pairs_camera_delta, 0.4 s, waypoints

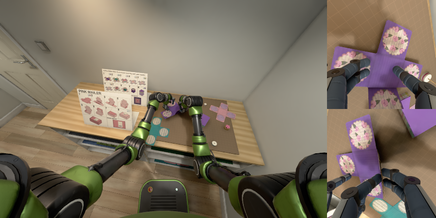R 142 1 869, -4 45 89, 43 81 -39, 0, tips 0 -6 145, 12 7 147, -12 8 146. L 59 -29 946, 26 42 87, 71 -69 12, 45, tips 0 31 145, 12 -31 147, -12 -31 147. Base. Head 0 52. Camera 807, 0 -62 -79

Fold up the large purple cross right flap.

R: position x=-26 y=+30 z=-73 rotation rx=+6.1 ry=-4.2 rz=-16.8 thumb thumb_x=+0 thumb_y=+10 thumb_z=-4 index index_x=+0 index_y=-10 index_z=-4 middle middle_x=+0 middle_y=-8 middle_z=-3 | L: position x=+26 y=-11 z=-61 rotation rx=-14.0 ry=-11.6 rz=+6.6 grip=+1 thumb thumb_x=+0 thumb_y=+0 thumb_z=+0 index index_x=+0 index_y=+0 index_z=+0 middle middle_x=+0 middle_y=+0 middle_z=+0 | base forward=+0 left=+0 turn_left=+0.0
